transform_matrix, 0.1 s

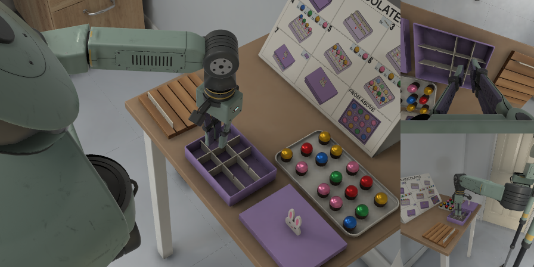R 593 176 72, 0 0 -100, -27 96 0, 14. Base. Camera 99 -472 1054, 36 53 -76, 82 -57 0
matrix: -0.963 -0.271 -0.001 0.593 -0.271 0.963 -0.002 0.176 0.001 -0.002 -1.000 0.072; gripper: 0.014
base: 0.000 0.000 0.000

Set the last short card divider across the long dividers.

matrix: -0.850 -0.526 0.000 0.583 -0.526 0.850 -0.003 0.217 0.001 -0.002 -1.000 0.074
